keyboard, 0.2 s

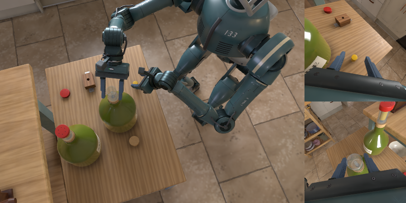R -139 860 359, -8 70 -71, -99 0 11, 51. L -55 1051 515, -60 71 36, 52 1 86, 60. Base. Camera 1144, 1 93 36, 100 -1 0

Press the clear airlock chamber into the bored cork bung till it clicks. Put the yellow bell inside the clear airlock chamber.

R> r1 w6 z31
